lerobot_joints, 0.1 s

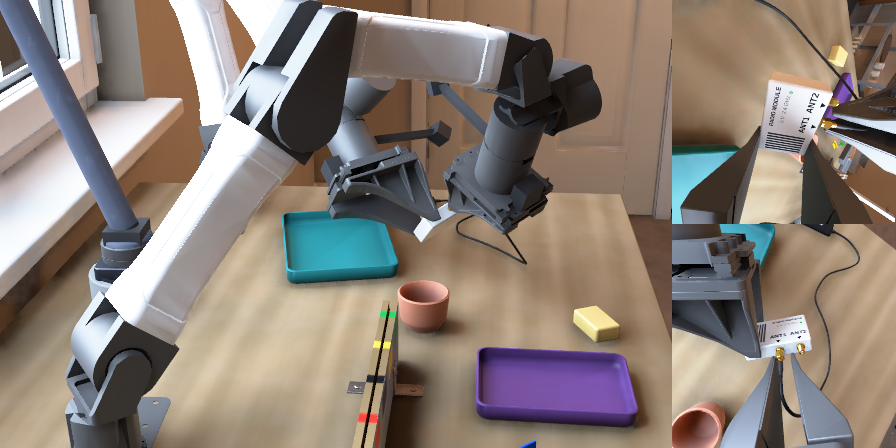R joints 35 43 60 67 62 84, 386 78 105, -14 48 -86, 74 63 24, 15. L joints 37 -16 150 0 78 -109, 348 92 71, 44 -59 -67, 29 -62 73, 44. Camera 344 -998 538, -9 91 -40, 100 9 -3
{"right_j1.pos": 35.3, "right_j2.pos": 42.5, "right_j3.pos": 60.0, "right_j4.pos": 66.5, "right_j5.pos": 61.6, "right_j6.pos": 84.2, "right_grip.pos": 20, "left_j1.pos": 36.8, "left_j2.pos": -16.2, "left_j3.pos": 149.9, "left_j4.pos": -0.1, "left_j5.pos": 78.1, "left_j6.pos": -108.9, "left_grip.pos": 59}

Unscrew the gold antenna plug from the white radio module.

{"right_j1.pos": 35.6, "right_j2.pos": 42.1, "right_j3.pos": 62.0, "right_j4.pos": 64.7, "right_j5.pos": 61.3, "right_j6.pos": 85.2, "right_grip.pos": 20, "left_j1.pos": 36.8, "left_j2.pos": -16.2, "left_j3.pos": 149.9, "left_j4.pos": -0.1, "left_j5.pos": 78.1, "left_j6.pos": -108.9, "left_grip.pos": 45}
